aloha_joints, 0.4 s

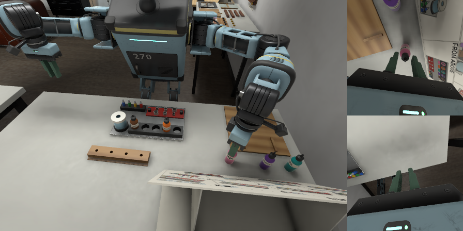R joints 128 77 -76 126 -74 107 -125, 373 -355 170, 1 0 -100, -5 -100 0, 19. L joints 128 48 -99 76 -83 89 -92, 598 363 80, 0 0 -100, 87 -50 0, 35. Torso joints 384. Base. Camera 925 183 543, -70 -5 -71, -10 100 2
[2.233, 0.834, -1.735, 1.325, -1.456, 1.553, -1.614, 0.32, 2.234, 1.335, -1.323, 2.205, -1.294, 1.865, -2.174, 0.17, 0.384, 0.000, 0.000, 0.000]

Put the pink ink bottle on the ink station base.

[2.231, 0.835, -1.734, 1.326, -1.457, 1.550, -1.622, 0.00, 2.234, 1.335, -1.323, 2.205, -1.294, 1.865, -2.174, 0.17, 0.384, 0.000, 0.000, 0.000]
